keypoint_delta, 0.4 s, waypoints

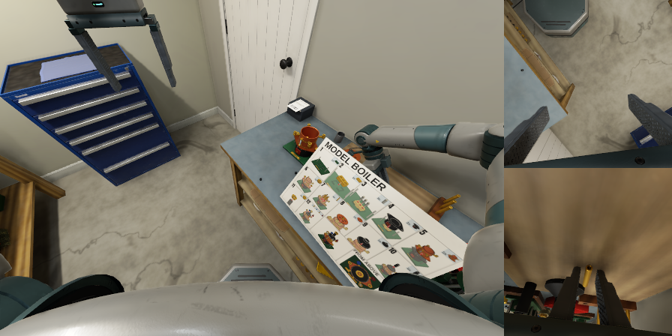R 568 634 349, 46 71 -54, 76 0 65, 25. L -278 219 436, 0 100 0, -99 0 -16, 128. Base. Camera 662, 0 81 59, 100 0 0

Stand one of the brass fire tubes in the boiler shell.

R500502499505500505495500498 L500500500 B500500500
